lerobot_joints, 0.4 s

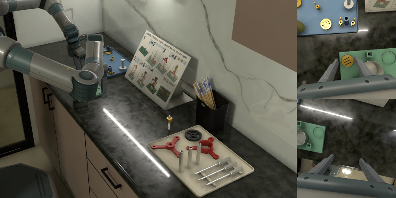R joints 69 43 -75 118 77 -98 57, 523 -198 136, 0 0 -100, 26 -97 0, 105. L joints 79 41 -104 119 -119 77 -80, 535 192 50, 18 5 -98, 27 -96 0, 66. Torso joints 770. Base. Camera 96 -1877 1140, 33 79 -52, 93 -37 1
{"right_j1.pos": 69.2, "right_j2.pos": 42.9, "right_j3.pos": -74.7, "right_j4.pos": 118.2, "right_j5.pos": 76.9, "right_j6.pos": -97.5, "right_j7.pos": 57.4, "right_grip.pos": 82, "left_j1.pos": 79.5, "left_j2.pos": 40.8, "left_j3.pos": -104.4, "left_j4.pos": 119.3, "left_j5.pos": -118.8, "left_j6.pos": 77.2, "left_j7.pos": -80.2, "left_grip.pos": 52, "t1.pos": 770.1, "forward.pos": 0.0, "left.pos": 0.0, "turn_left.pos": 0.0}

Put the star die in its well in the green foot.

{"right_j1.pos": 69.2, "right_j2.pos": 42.9, "right_j3.pos": -74.7, "right_j4.pos": 118.2, "right_j5.pos": 76.9, "right_j6.pos": -97.5, "right_j7.pos": 57.3, "right_grip.pos": 82, "left_j1.pos": 83.7, "left_j2.pos": 46.8, "left_j3.pos": -102.0, "left_j4.pos": 111.3, "left_j5.pos": -111.2, "left_j6.pos": 75.7, "left_j7.pos": -91.8, "left_grip.pos": 52, "t1.pos": 770.1, "forward.pos": 0.2, "left.pos": -0.1, "turn_left.pos": 0.0}
